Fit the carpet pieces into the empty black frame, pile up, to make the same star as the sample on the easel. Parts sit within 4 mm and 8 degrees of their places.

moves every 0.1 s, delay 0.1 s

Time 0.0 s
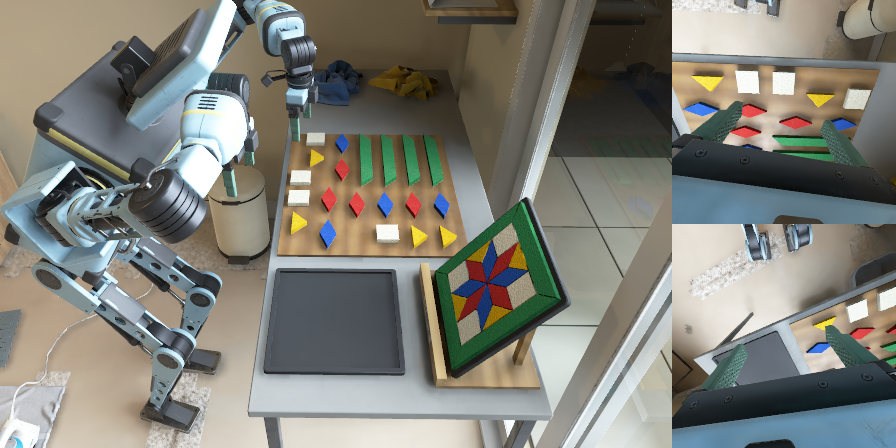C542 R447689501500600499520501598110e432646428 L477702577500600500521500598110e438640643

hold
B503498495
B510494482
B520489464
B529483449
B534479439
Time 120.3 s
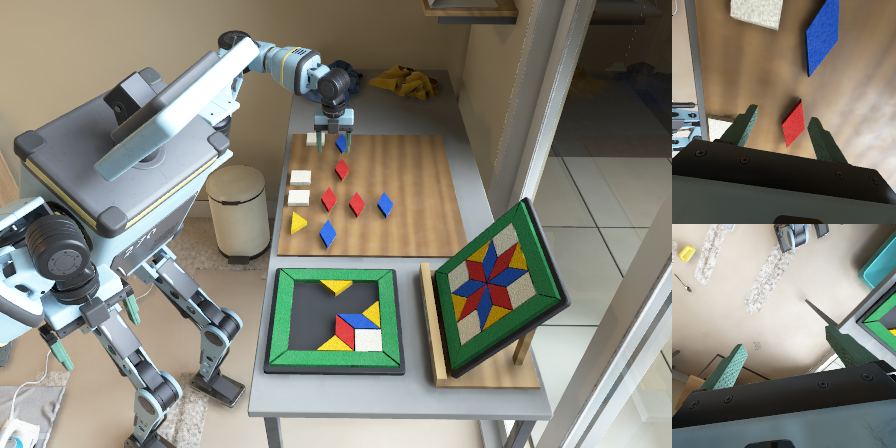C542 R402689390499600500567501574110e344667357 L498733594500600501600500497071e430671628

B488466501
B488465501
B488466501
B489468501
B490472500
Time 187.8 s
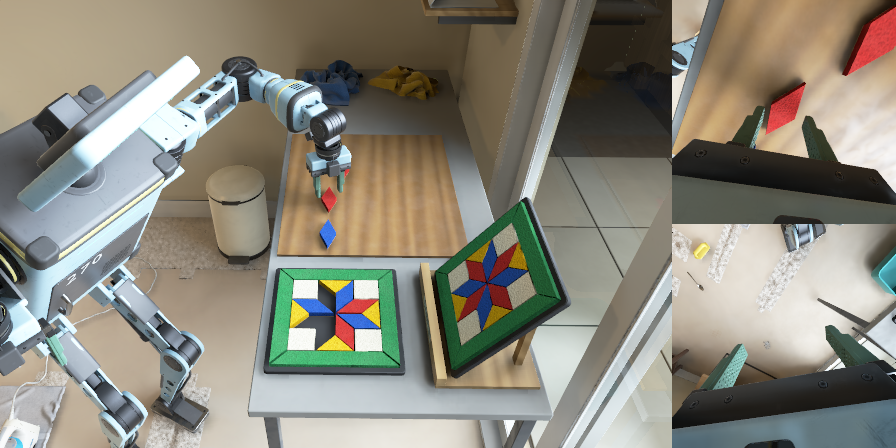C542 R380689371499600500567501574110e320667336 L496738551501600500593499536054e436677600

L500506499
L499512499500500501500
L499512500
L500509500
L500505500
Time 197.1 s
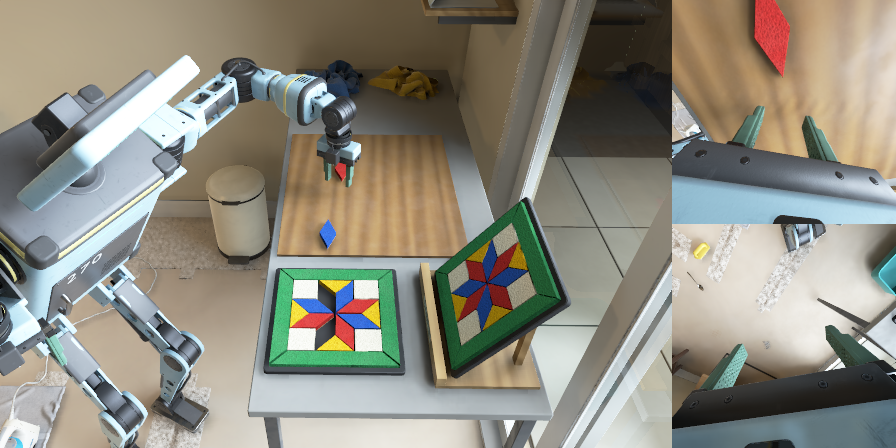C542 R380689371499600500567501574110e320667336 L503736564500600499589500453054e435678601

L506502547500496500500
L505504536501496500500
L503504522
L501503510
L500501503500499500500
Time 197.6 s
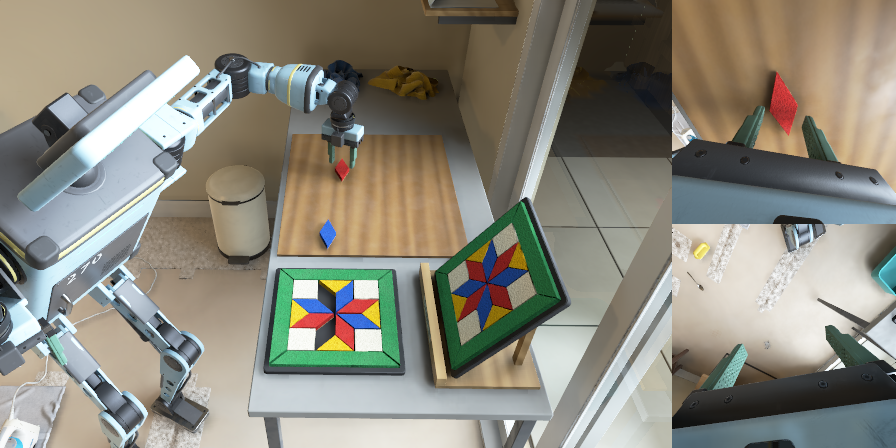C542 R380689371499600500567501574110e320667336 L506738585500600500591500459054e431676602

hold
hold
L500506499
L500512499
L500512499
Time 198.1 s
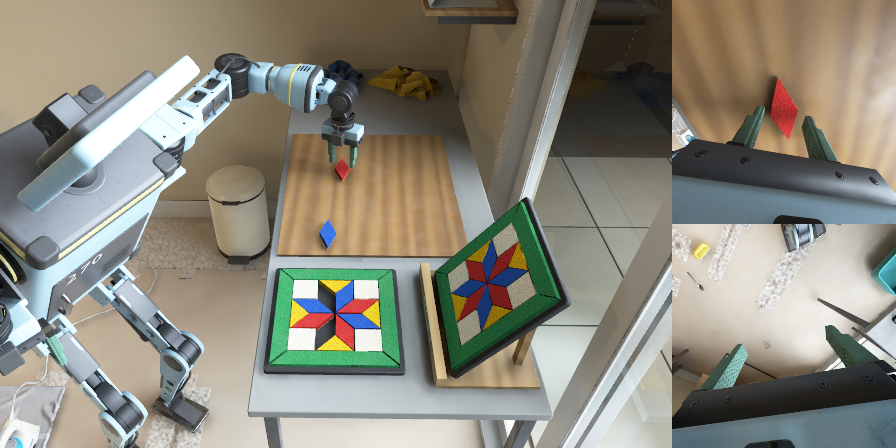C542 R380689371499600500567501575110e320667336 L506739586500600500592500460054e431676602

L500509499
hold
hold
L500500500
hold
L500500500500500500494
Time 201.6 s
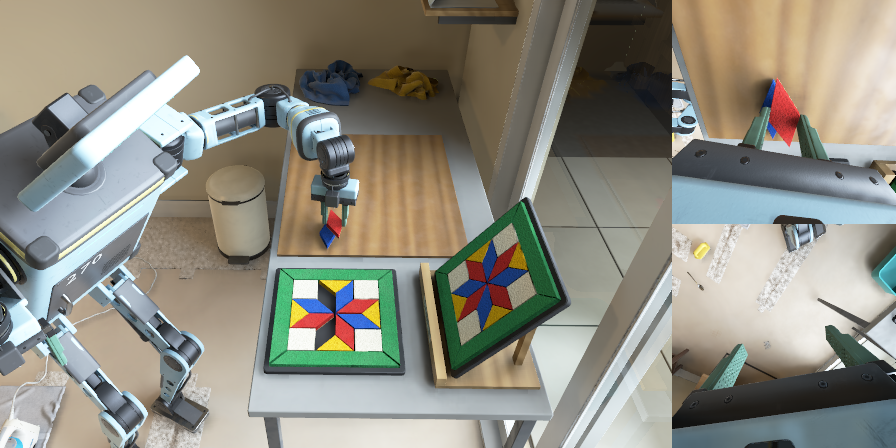C542 R380689371499600500567501575110e320667336 L500736515500600500598500481039e461689581

L496500450500496500500
L496500450500496500500
L495500451500496499500e520505461
L495500451500495499500e518503459
L496500451499495500500e516503457
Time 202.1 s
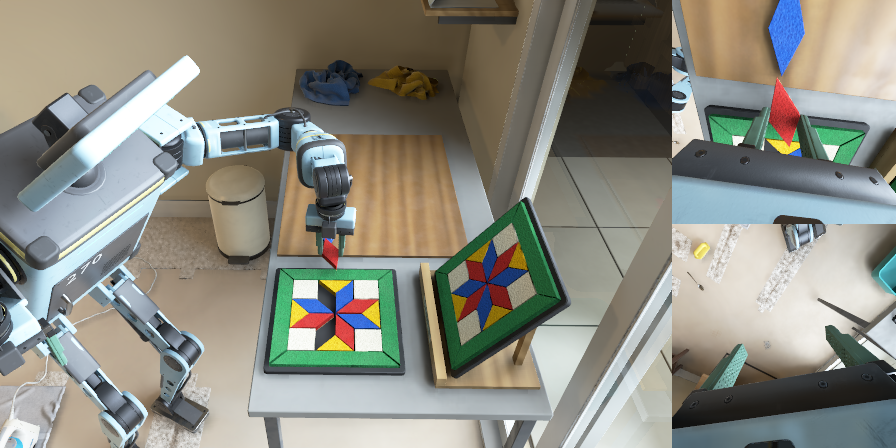C542 R380689371499600500567501575110e320667336 L497736488500600500599500489039e474694561

L496502452499496500500
L496504455500496500500
L497506467500497500500
L498507480500498499500
L499505491
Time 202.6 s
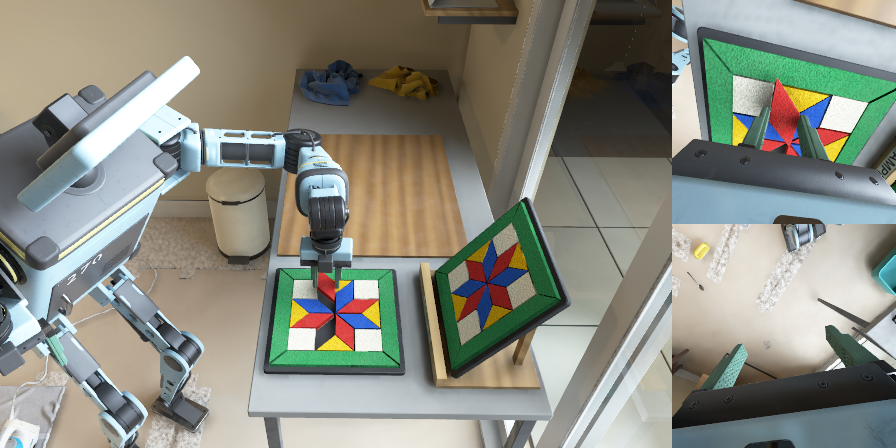C542 R380689371499600500567501575110e320667336 L495737464499600500600501497039e480696539

hold
hold
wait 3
L501500501
hold
hold
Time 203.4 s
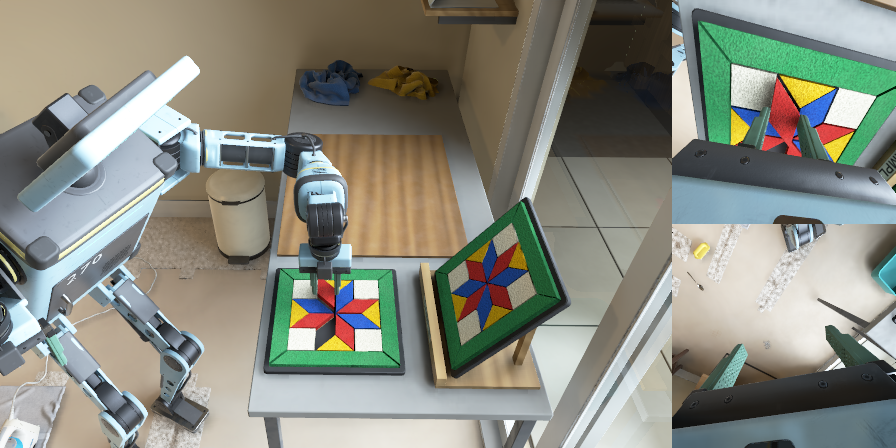C542 R380689371499600500567501575110e320667336 L495738462500600500600500497039e480697537

hold
L500501500500499500500
L500503500
L500506501
L500507501
L500507501
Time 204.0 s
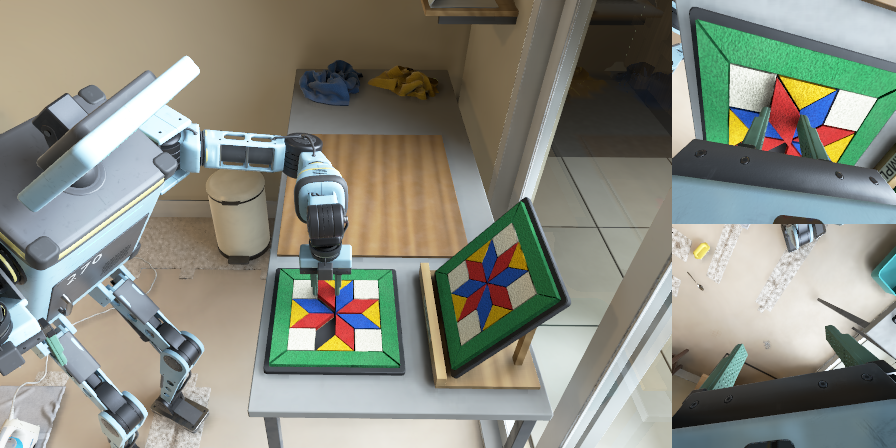C542 R380689371499600500567501575110e320667336 L495740463500600500600500498039e480698537

L500506501
hold
L500501500
hold
hold
L500500500500500500510
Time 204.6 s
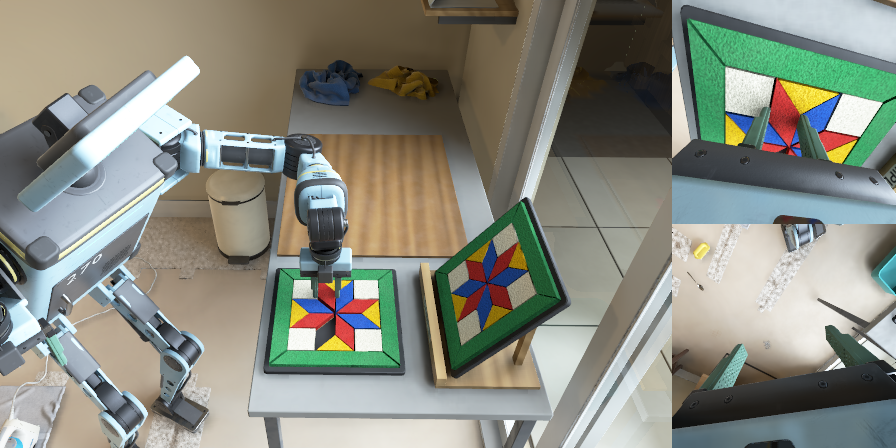C542 R380689371499600500567501575110e320667336 L495742463500600500600500498039e480699538

L500500500500500500508
hold
hold
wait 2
L500492501500500500507
L500485502
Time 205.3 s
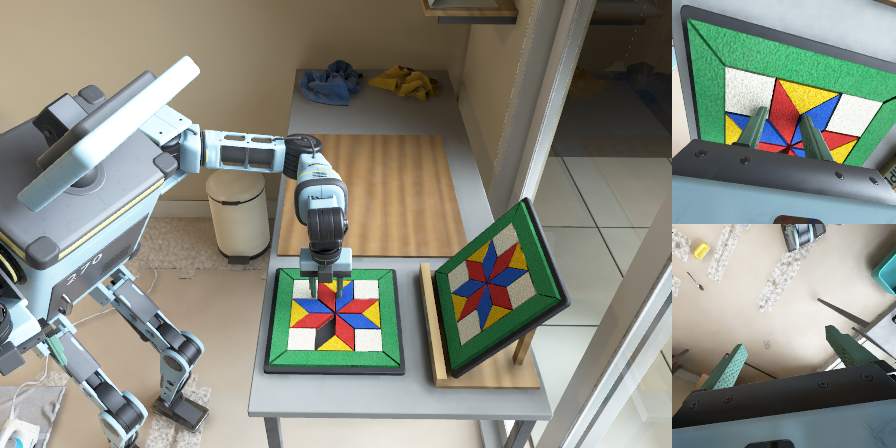C542 R380689371499600500567501575110e320667336 L495742463500600500600500498048e480699538

L500484506500498500500
L500488512500496500500
L500494524500494500500
L501499536500492501500
L501500543500491501500e489495541
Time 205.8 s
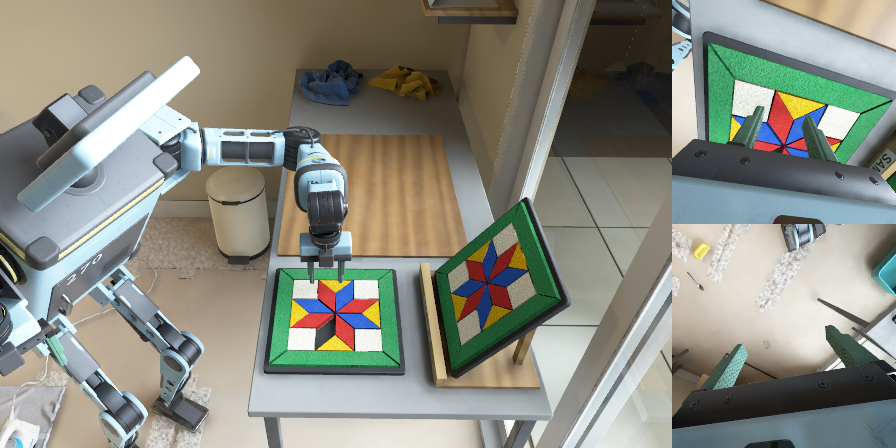C542 R380689371499600500567501575110e320667336 L495736471500600500600500505054e479696543

L500500544500491500500e487493541
L500500544500492500500
L501501545500492500500
L501500545500492500500
L500500545500491500500
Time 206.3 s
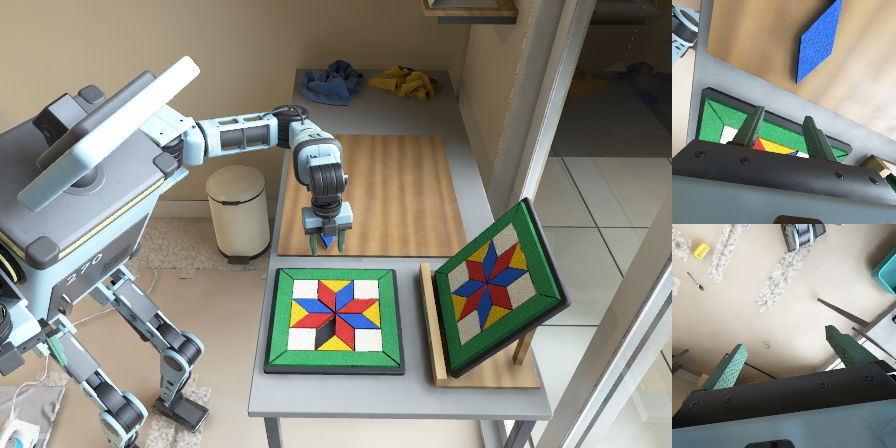C542 R380689371499600500567501575110e320667336 L495736495501600500598499521054e471694565

L500501543500491500500
L501503540500492500500
L501505530500494501500
L500505519501495501500
L500503509501497500500
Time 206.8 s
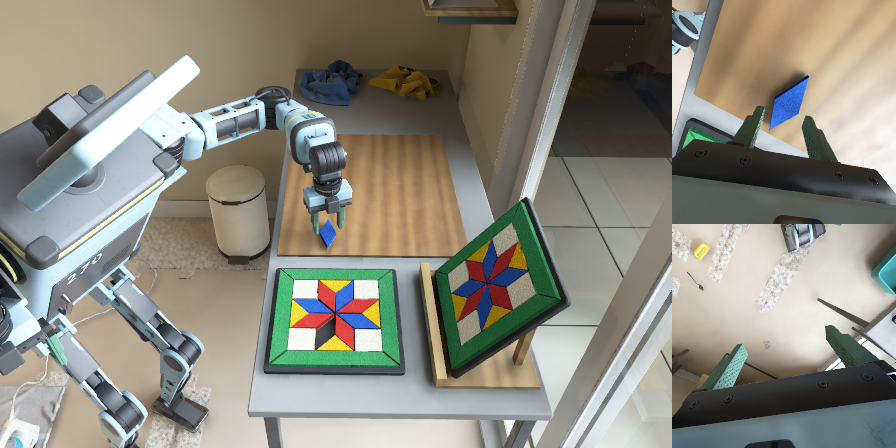C542 R380689371499600500567501574110e320667336 L496738515500600500594500535054e460689582

hold
hold
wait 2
L500506500
L500511500
L500512500
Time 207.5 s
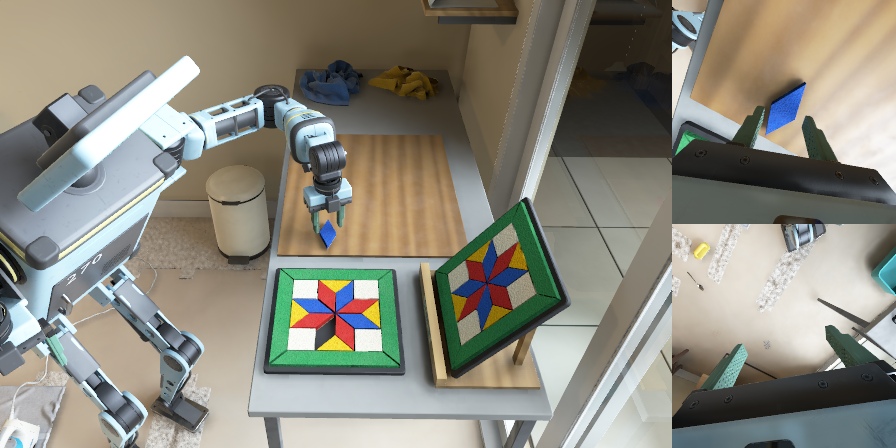C542 R380689371499600500567501575110e320667336 L496739516500600500593499536054e458689584

L500509500
hold
hold
hold
L500500500500500500494
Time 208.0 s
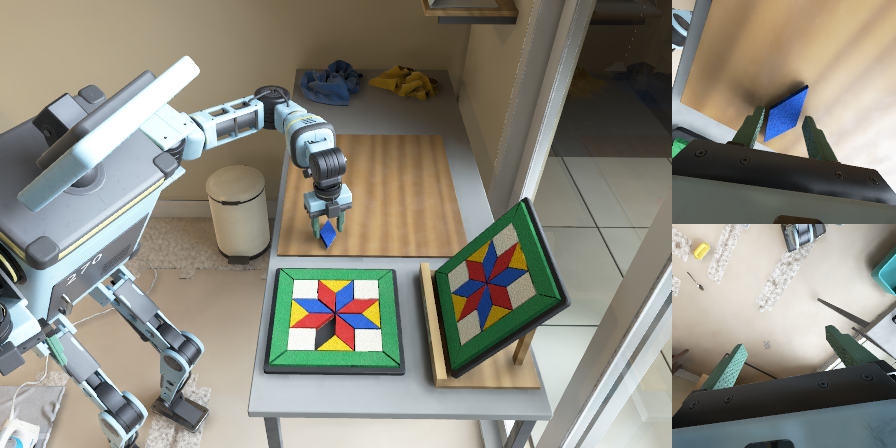C542 R380689371499600500567501575110e320667336 L496743516500600500593500536054e458690584

hold
L500500500500500500494
hold
L500500500500500500494
hold
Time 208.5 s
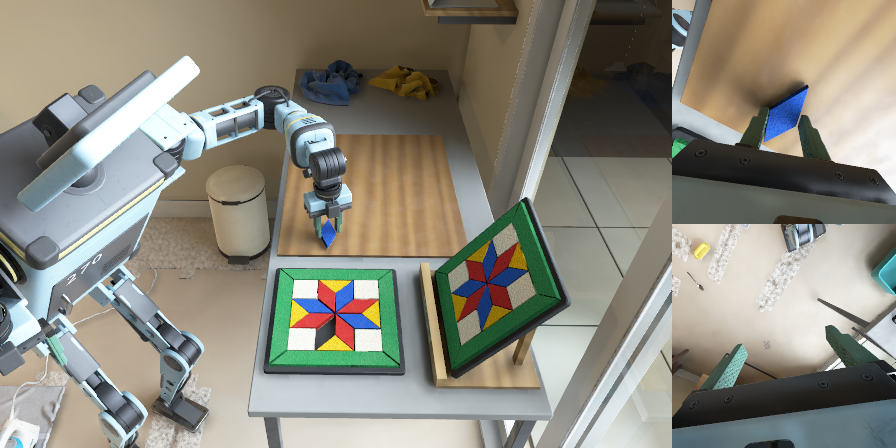C542 R380689371499600500567501575110e320667336 L496743516500600500593500536040e458690584

L500501500500500500494
hold
L500501500500500500494
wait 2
L500492499
L500483497
L500482493500501500500
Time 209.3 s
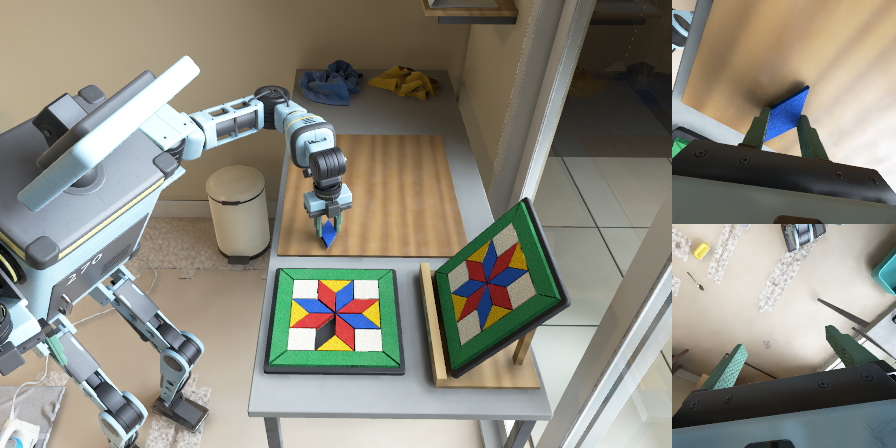C542 R380689371499600500567501575110e320667336 L496742516500600500593500536039e458690584

L499487487500503500500
L499493474500505500500e516503481
L500498460500506500500e523505471
L500500453500506500500
L499500451500506500500
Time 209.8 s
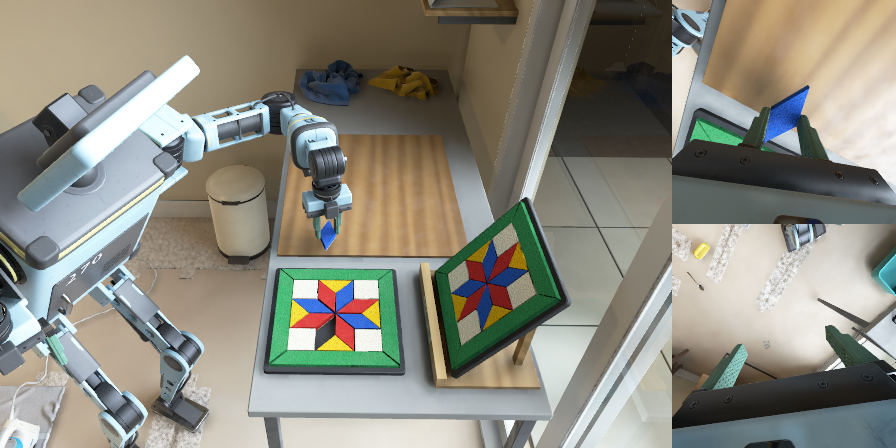C542 R380689371499600500567501575110e320667336 L495736505500600500595500530039e465691575

L499500452500507500500
L499500451500507500500
L499500451500507500500
L499500452499507500500
L499500452499506500500
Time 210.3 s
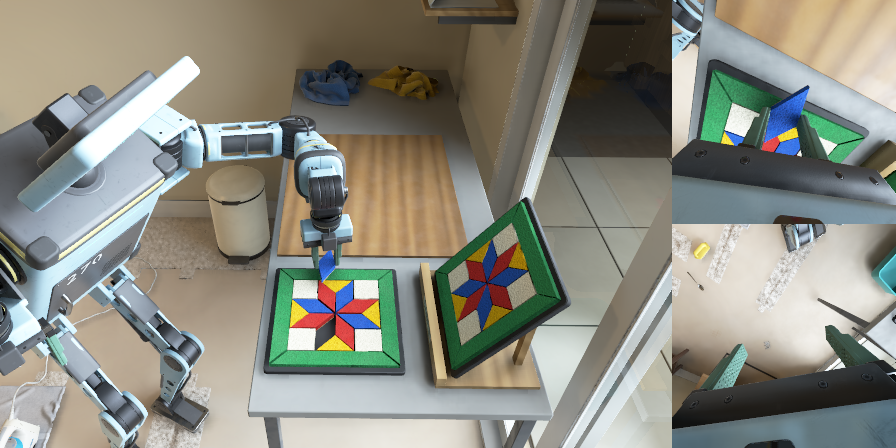C542 R380689371499600500567501575110e320667336 L495736478500600500598500518039e477695552

L499500452500506500500e509499454
L499500452500507500500e506498455
L499500452500507499500e503498454
L499502453500506499500e501498453
L499504456500506500500
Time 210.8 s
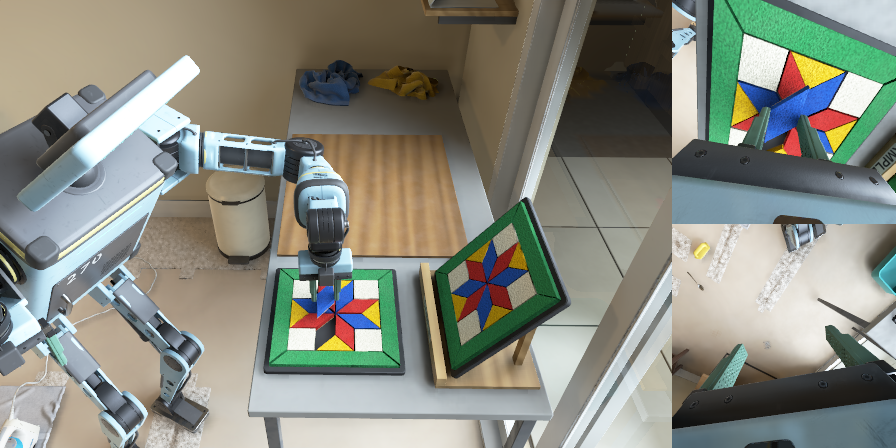C542 R380689371499600500567501574110e320667336 L494736452499600500600501506039e481696527

L500506468499505500500
L500506480499504499500
L500505492
hold
hold
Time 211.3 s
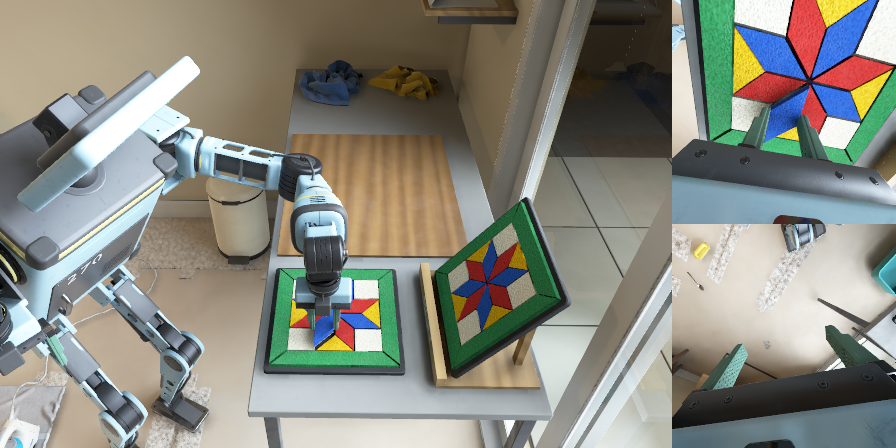C542 R380689371499600500567501575110e320667336 L494738437500600500600500498039e480696512

L500500500
hold
L501502500
L502504501500499500500
L501506501
L500507501
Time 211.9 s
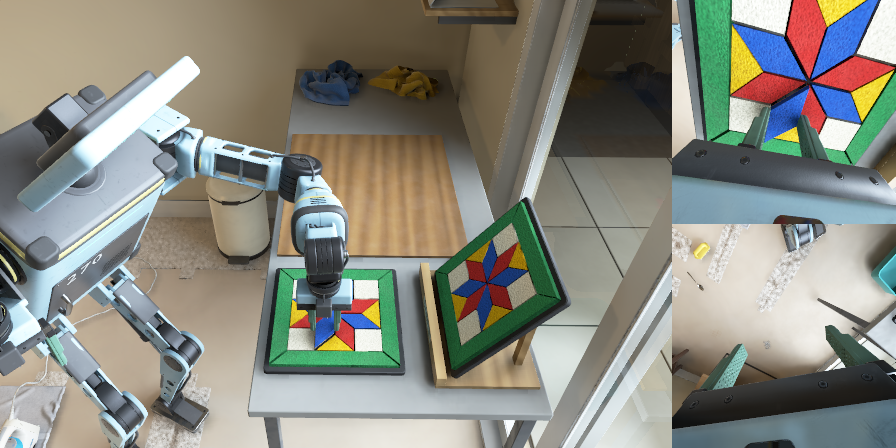C542 R380689371499600500567501575110e320667336 L494739438499600500600501499039e480696513

L500507500
L500506499
hold
hold
L500500500
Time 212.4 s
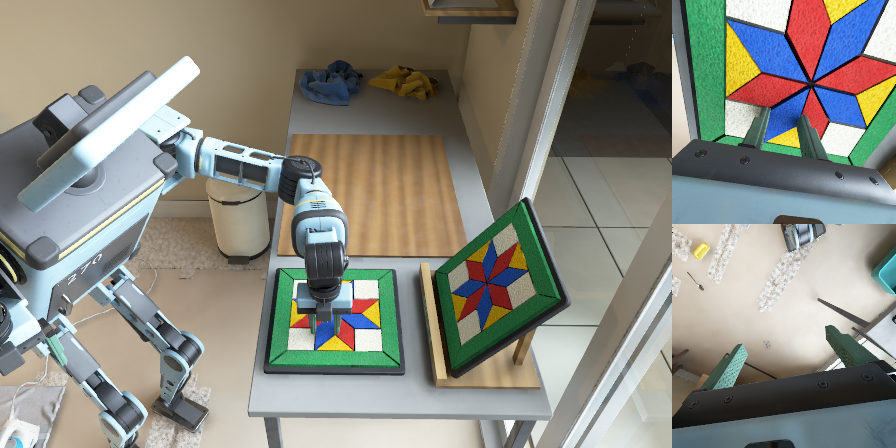C542 R380689371499600500567501574110e320667336 L494742437500600500600500499039e480698513

hold
L500500500500500500510
L500500500500500500508
hold
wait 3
L500491500500500500535
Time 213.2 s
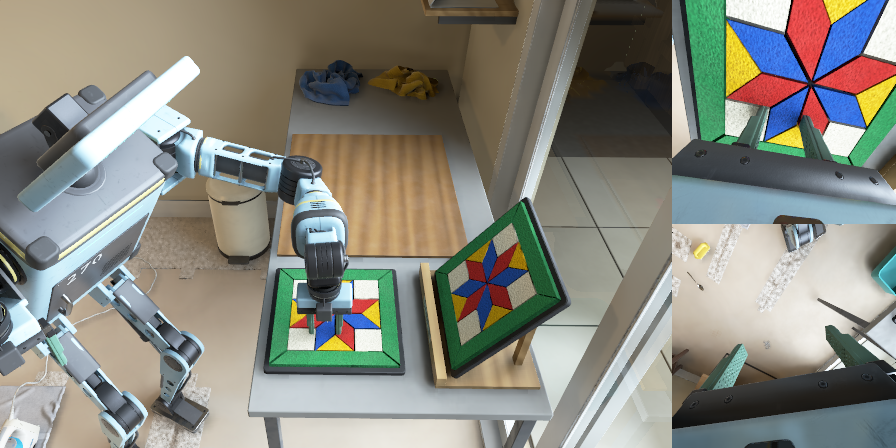C542 R380689371499600500567501575110e320667336 L494742437500600500600500499047e480698513

L500483500
L500481502
L501484506500499500500
L503482515500496500500
L504480525500495500500
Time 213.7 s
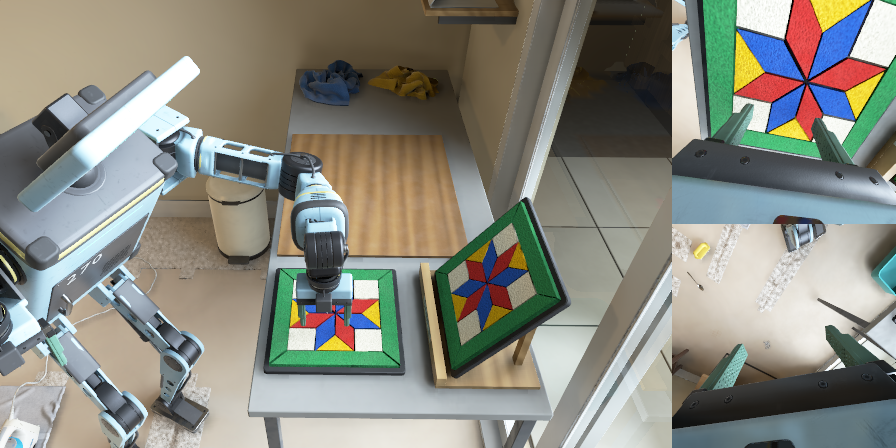C542 R380689371499600500567501575110e320667336 L494735439500600500600500499082e480695513

L506479533500495500500e504484532
L507480538500495501500e503479538
L507482543500495501500e501484539
L507484545500494501500
L509484547500494500500
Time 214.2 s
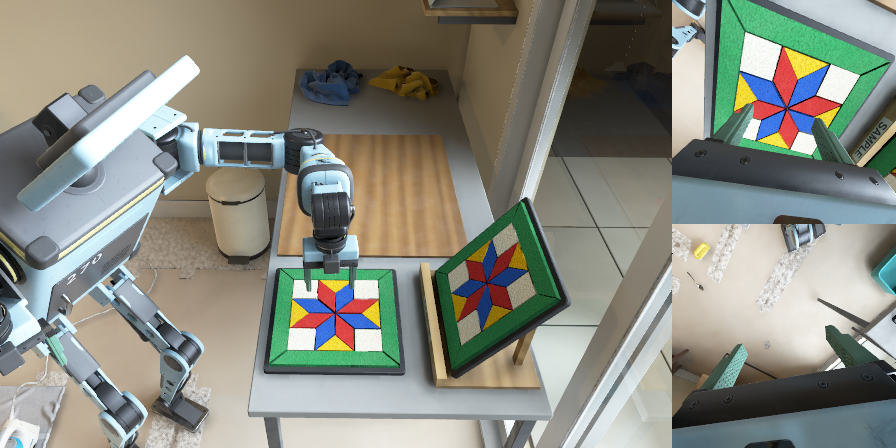C542 R380689371499600500567501575110e320667336 L497725457500600500600500508082e482687530

L509485550500495500500e492486546
L509486552500495501500e489484547
L509486553500494501500
L509487554500495500500
L509488551500495500500
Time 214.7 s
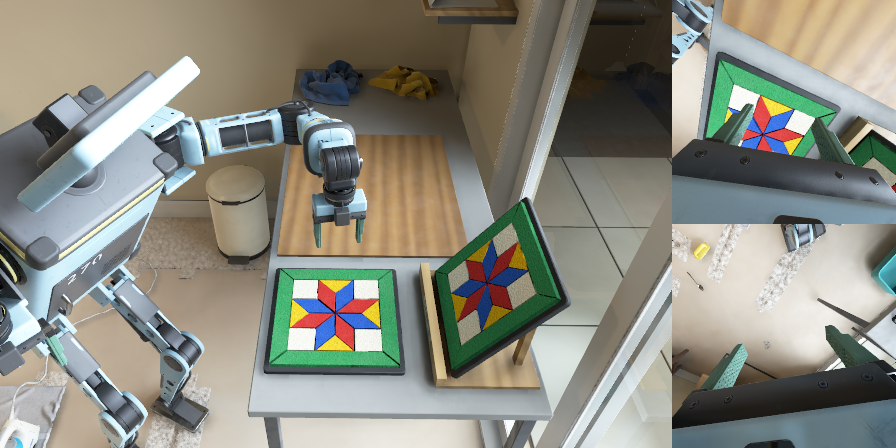C542 R380689371499600500567501575110e320667336 L502717484499600499598501519082e477682554

L507491539
L504495524501498500500
L502498511
hold
hold
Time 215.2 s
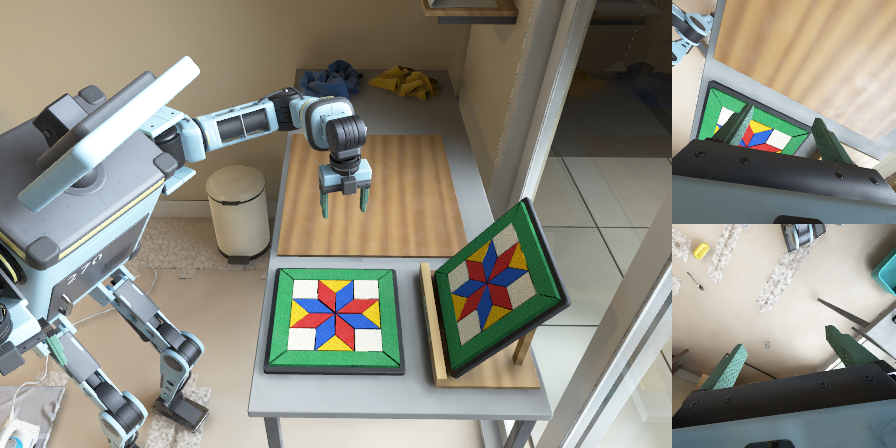C542 R380689371499600500567501574110e320667336 L505713502500600499597500524082e471682567

hold
hold
hold
hold
hold
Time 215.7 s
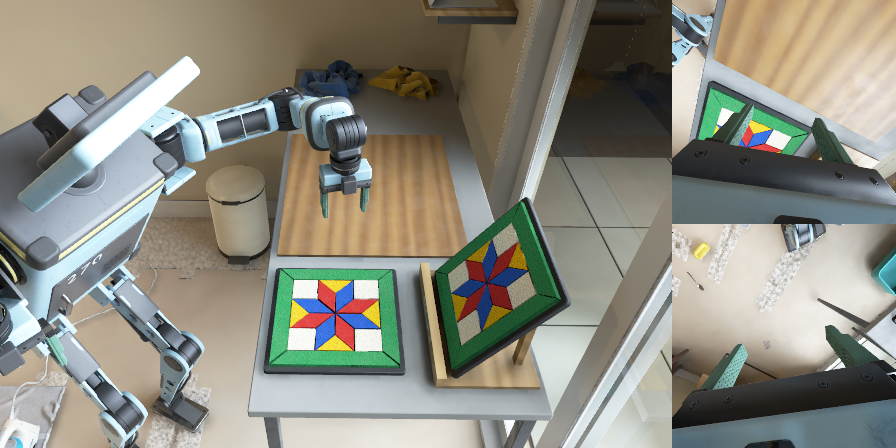C542 R380689371499600500567501575110e320667336 L505713502500600500597500524082e471682567

hold
hold
